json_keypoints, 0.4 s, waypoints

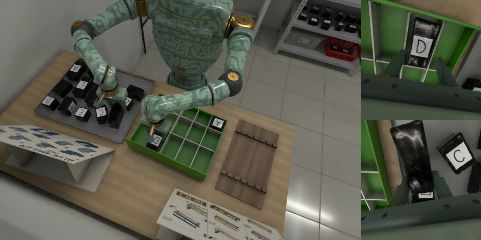R 566 -147 102, 1 1 -100, 21 -98 -1, 46. L 617 66 94, 1 -3 -100, -5 -100 3, 61. Base. Camera 937 265 880, -47 -15 -87, -37 93 4
{"right": {"points": [564.5, -148.9, 221.6, 559.0, -115.0, 102.0, 572.7, -179.3, 101.2]}, "left": {"points": [615.9, 69.0, 214.3, 615.2, 25.3, 95.5, 618.9, 105.9, 93.2]}, "base": [0.0, 0.0, 0.000]}

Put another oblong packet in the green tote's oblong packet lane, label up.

{"right": {"points": [558.6, -134.6, 252.5, 539.2, -93.0, 137.3, 583.8, -136.7, 131.1]}, "left": {"points": [565.0, 120.4, 279.9, 563.8, 31.2, 188.1, 566.2, 112.6, 152.1]}}
